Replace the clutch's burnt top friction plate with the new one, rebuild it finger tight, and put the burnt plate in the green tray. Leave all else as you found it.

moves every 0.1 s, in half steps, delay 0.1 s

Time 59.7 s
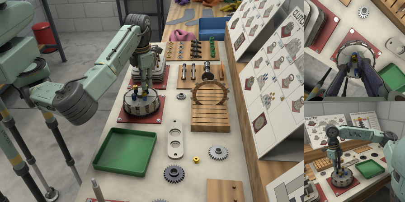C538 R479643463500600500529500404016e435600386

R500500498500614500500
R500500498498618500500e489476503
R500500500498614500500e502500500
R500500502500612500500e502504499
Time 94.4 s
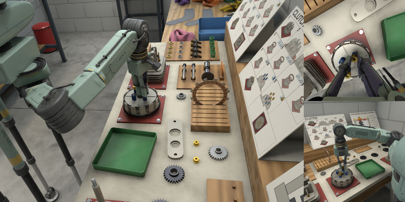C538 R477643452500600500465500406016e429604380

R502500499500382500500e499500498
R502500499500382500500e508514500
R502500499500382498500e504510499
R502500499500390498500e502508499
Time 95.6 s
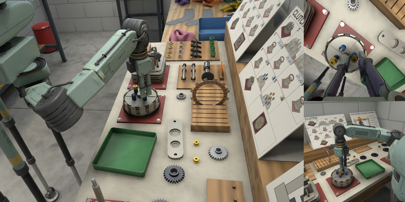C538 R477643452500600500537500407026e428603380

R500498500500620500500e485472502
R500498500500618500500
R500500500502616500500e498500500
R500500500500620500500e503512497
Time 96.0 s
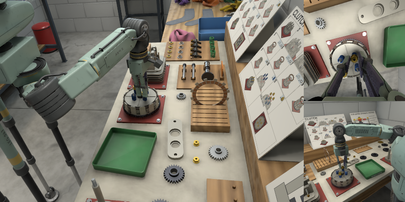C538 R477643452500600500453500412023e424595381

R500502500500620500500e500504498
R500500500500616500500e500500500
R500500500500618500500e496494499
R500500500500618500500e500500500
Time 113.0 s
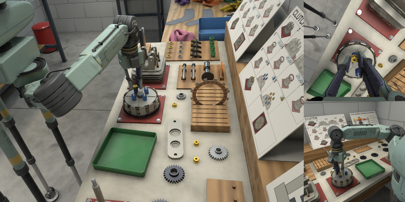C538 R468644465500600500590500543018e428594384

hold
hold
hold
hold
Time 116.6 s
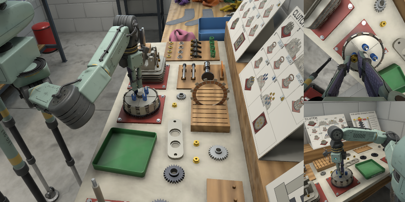C538 R468644465500600500556500417021e434604384

R500500498500618500500e481468501
R500500500500616500500e490484500
R500500500500620500500e496494499
R500500500500620500500e502506499
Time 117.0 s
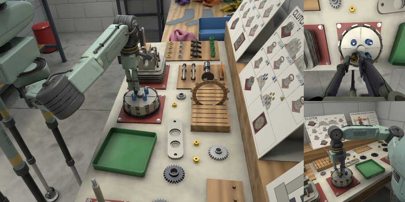C538 R468644465500600500473500404023e429596384

R500500500500618498500e496496499
R500500500500620500500e496496499
R500500500500618500500e502504499
R500500500500618500500e502504499
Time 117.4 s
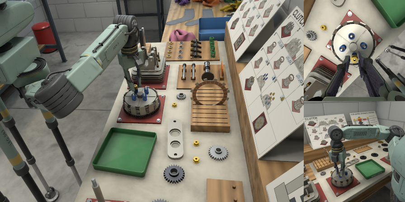C538 R468644465500600500408500460023e429595384

R500500500500618500500e500500500
R500500500500620500500e502504500
R500500500500620500500e502506499
R500500500500618500500e498496500
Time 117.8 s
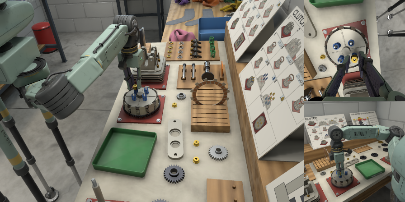C538 R468644465500600500411500545023e429596384

R500500500500620500500e498496500
R500500500500620500500e498496500
R500500500500618500500e498498500
R500500500500620500500e504506501
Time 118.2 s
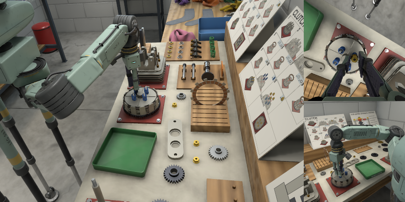C538 R468644465500600500489500599023e429595384

R500500500500616500500e502506499
R500500500500618500500e499500498
R500500500500618500500e500502498
R500500500500610500477
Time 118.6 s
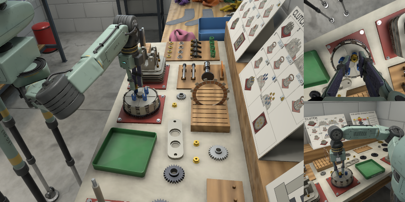C538 R468644465500600500569500573023e429596384

R500500500500568500500
R500498500500528500500
hold
hold
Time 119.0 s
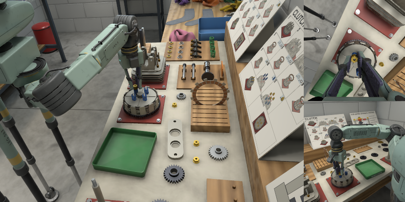C538 R468644465500600500593500538018e428593385

hold
hold
hold
R500500500500490500500
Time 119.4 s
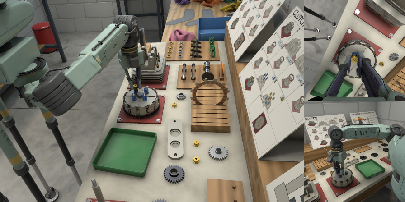C538 R468644465500600500593500538016e428593384

R500500500500450500500
R500500500500406500500
R500500500500384500500
R500500500500380500500e519538499
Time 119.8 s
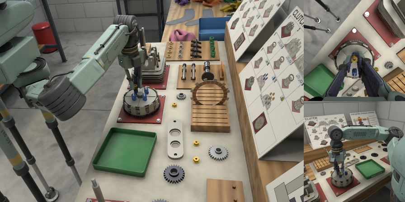C538 R468644465500600500574500568016e431599384

R500500500502378500500e506514500
R500500500500380500500e498498500
R500500500500378500500e500500500
R500500500500378500500e502504500
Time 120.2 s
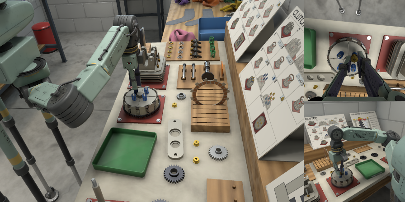C538 R468644465500600500495500600016e434604384

R500500500500380500500e498496500
R500500500500380500500e500500500
R500500498500380500500e502504500
R500500498500380500500e496496499
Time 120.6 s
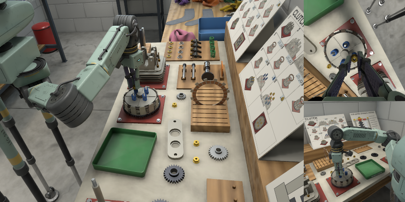C538 R468644465500600500413500549016e434604384

R500500498500380500500e500502500
R500500498500380500500e502504500
R500500498500380500500e496494499
R500500498500378500500e502502500
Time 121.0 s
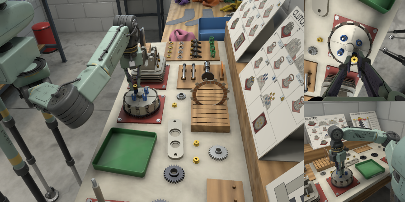C538 R468644465500600500404500473016e434605384

R500500498500378500500e501500502
R502500499500378500500e498494501
R502500499500380500500e502504500
R502500499500378500500e500500500
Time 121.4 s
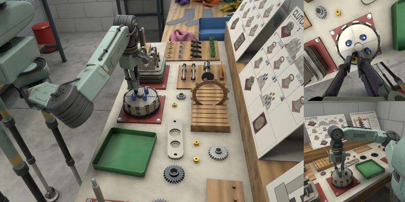C538 R468644465500600500470500405016e434605384

R502500499500378500500e498494500
R502500499500382498500e500500500
R502500499500380498500e512526501
R502500500500388500500
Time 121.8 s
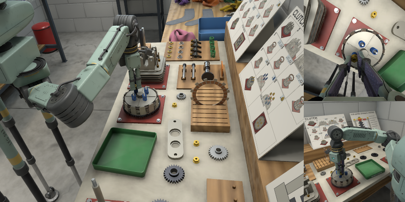C538 R468644465500600500546500411016e434604384

R502500500500428500500e517532504
hold
hold
hold
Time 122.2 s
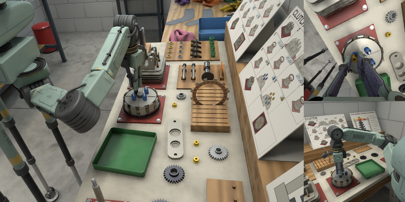C538 R468643465500600500585500448016e437610385

R502500500500548500510e488478497
R502500500500596498507
R502500500500618498500e470448495
R498500500500618500500e466440498
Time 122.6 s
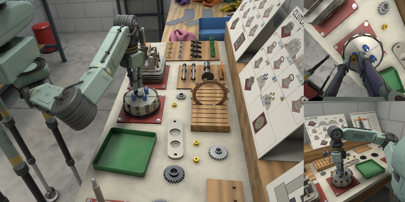C538 R468643465500600500563500423023e435606384

R500498500500616500500
R500498500502620500500e484474500
R500500500502620500500e492490498
R500502500500618500500e496494499
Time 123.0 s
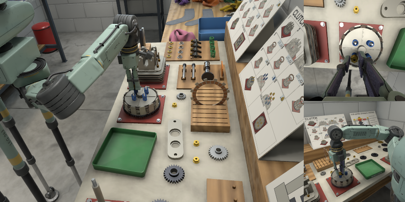C538 R468643465500600500470500404023e429596384

R500500500500616500500e500502500
R500500500500618500500e504508499
R500500500500616500500e502502500
R500500500500618500500e500500500
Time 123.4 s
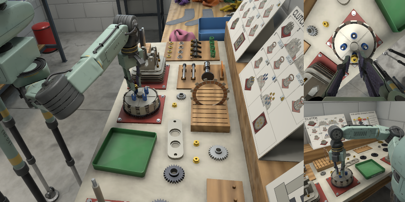C538 R468643465500600500408500460023e429596384

R500500500500618500500e498498500
R500500500500616500500e498494501
R500500500500618500500e500500500
R500500500500618500500e502506499
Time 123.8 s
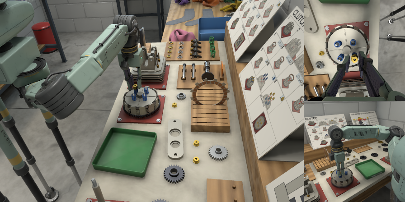C538 R468643465500600500406500534023e429595384

R500500500500618500500e502502500
R500500500500618500500e502502500
R500500500500618500500e500498500
R500500500500618500500e498494501
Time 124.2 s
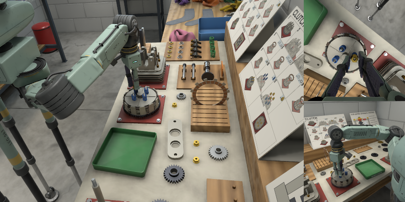C538 R468643465500600500465500594023e429596384

R500500500500618500500e500500500
R500500500500618500500e502506499
R500500500502616500500e500502500
R500500500500608500477e502506499
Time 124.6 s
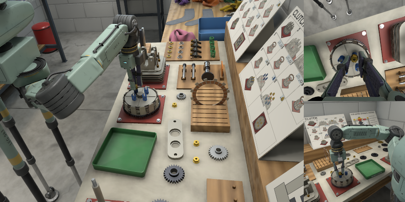C538 R468643465500600500559500581023e429596384

R500500500500568500500
R500500500500526500500
hold
R500500500500500500500
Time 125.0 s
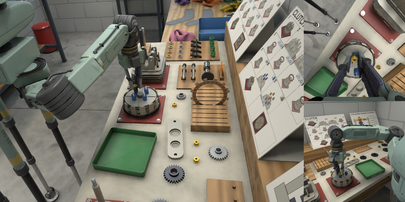C538 R468643465500600500586500550017e429596384

hold
hold
hold
R500500500500492500500
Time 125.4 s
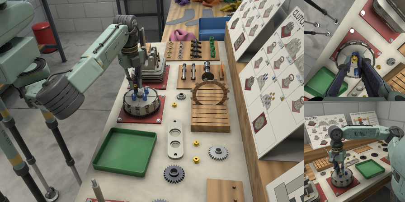C538 R468643465500600500586500550016e429596384

R500500500500452500500
R500500500500408500500
R500500500500386500500e523542499
R500500500500382500500e512522501
